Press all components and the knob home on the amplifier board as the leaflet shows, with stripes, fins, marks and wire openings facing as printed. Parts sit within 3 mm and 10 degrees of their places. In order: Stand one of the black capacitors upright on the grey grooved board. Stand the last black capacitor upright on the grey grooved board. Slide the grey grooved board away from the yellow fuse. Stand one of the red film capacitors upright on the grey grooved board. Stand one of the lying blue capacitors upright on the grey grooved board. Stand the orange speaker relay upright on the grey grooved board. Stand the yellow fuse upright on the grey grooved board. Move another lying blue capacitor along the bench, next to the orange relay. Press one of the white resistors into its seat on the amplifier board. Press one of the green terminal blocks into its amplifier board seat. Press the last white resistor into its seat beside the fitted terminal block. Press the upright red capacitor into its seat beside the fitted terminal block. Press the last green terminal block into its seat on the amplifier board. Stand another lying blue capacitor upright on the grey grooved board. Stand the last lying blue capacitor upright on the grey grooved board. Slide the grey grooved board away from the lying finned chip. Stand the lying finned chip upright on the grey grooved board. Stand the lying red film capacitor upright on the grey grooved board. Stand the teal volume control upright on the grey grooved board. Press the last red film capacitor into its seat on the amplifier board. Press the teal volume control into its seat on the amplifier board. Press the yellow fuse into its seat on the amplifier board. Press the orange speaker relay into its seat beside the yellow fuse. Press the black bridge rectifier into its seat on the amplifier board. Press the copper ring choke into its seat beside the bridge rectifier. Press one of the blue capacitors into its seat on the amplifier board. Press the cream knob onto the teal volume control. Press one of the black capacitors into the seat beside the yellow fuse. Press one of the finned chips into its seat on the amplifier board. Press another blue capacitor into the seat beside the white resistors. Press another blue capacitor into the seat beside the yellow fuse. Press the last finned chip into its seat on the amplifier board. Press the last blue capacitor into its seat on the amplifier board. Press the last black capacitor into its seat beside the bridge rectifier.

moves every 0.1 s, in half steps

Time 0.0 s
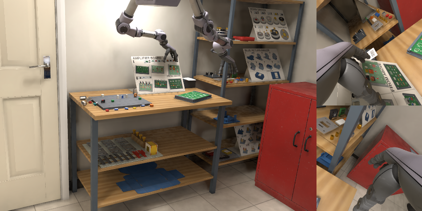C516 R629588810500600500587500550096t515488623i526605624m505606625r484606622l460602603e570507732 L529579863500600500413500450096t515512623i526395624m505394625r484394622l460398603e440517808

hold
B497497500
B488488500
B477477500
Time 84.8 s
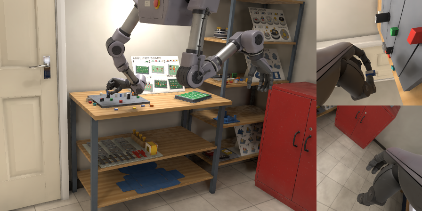C516 R615569596485598485585521548060t515509625i524584626m505584625r486585622l464584610e536554565 L426617727424547455559521422002t516466608i522442609m505456567r488459560l473461554e444541681

hold
L500504500
hold
hold
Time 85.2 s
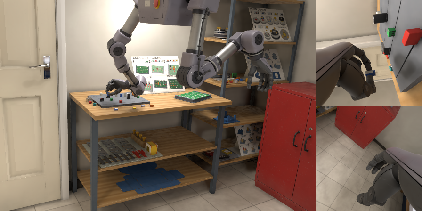C516 R614569596485598485585521548060t515509625i524584626m505584625r486585622l464584610e536554565 L426619727424547455559521422002t516466608i522442609m505456568r488459560l473461555e446542681

L498522497505514492500
L494542494509526488500
L493548492507520491500
L496542498
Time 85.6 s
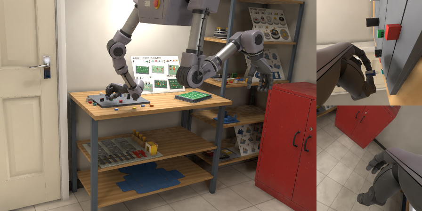C516 R614569596485598485585521548060t515509625i524584626m505584625r486585622l464584610e536554565 L425625726422552466551521417002t516466608i522442609m505456568r488459560l473461555e447543677

L502532503
L501520502
L499512498
L500508500
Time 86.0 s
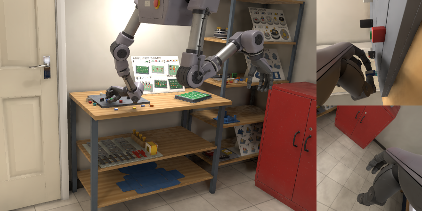C516 R614569596485598485585521548060t515509625i524584626m505584625r486585622l464584610e536554565 L425631727422553467550522416002t516466608i522442609m505456568r488459560l473461555e451545677

hold
L500504500
L499504498
hold
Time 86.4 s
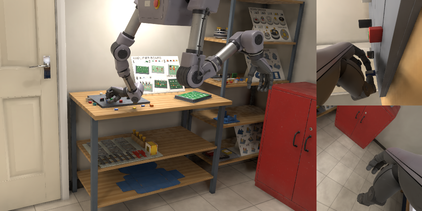C516 R614569596485598485585521548060t515509625i524584626m505584625r486585622l464584610e536554565 L425631726422553467550522416002t516466608i522442609m505456568r488459560l473461555e452546678

L500502500
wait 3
L500502500
L500504500
hold
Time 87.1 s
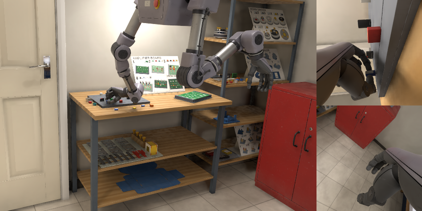C516 R614569596485598485585521548060t515509625i524584626m505584625r486585622l464584610e537554565 L425632727422553467550522416002t516466608i522442609m505456568r488459560l473461555e452546678

L502502499
hold
hold
hold
L501502502
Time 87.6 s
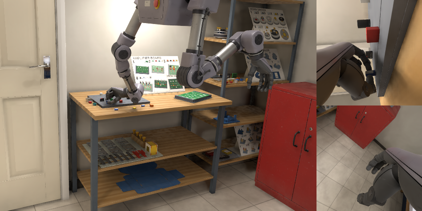C516 R614569596485598485585521548060t515509625i524584626m505584625r486585622l464584610e536554565 L426632726422553467550522416002t516466608i522442609m505456568r488459560l473461555e453546678

L501504502
hold
Lt500498500i500501500
Lt500499500
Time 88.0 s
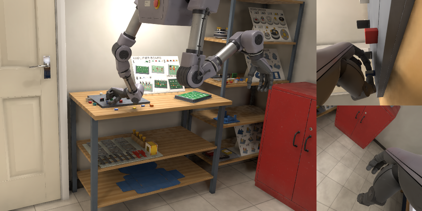C516 R614569596485598485585521548060t515509625i524584626m505584625r486585622l464584610e536554565 L426633727422553467550522416002t516466608i522442609m505456568r488459560l473461555e453547678

Lt500501500i500499500
hold
Lt500501500i500499500
Lt500501500i500499500
